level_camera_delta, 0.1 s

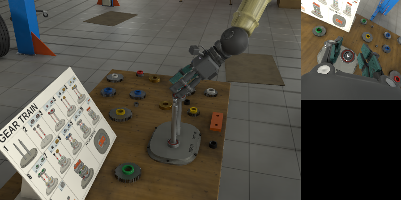R 94 483 978, -72 69 3, 5 1 100, 55. Base. Camera 688, 0 48 88, 100 -1 0

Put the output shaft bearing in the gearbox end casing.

R501500500500500500478 B500500500
